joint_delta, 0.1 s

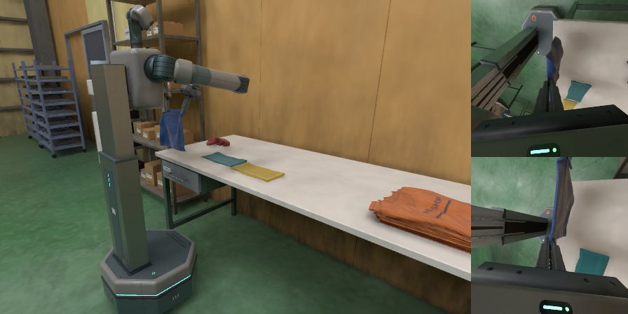R joints 78 15 -82 121 -76 87 16, 332 40 1103, -41 11 -91, 91 2 -41, 3. L joints 104 79 -119 135 115 -61 -33, 330 262 1090, -24 -54 -81, 93 12 -35, 4. Torso joints 854. Base. Camera -644 -1474 1356, 66 69 -30, 72 -69 -1

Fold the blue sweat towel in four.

R501496500496508505497497 L497498500500499499492496 B500500500
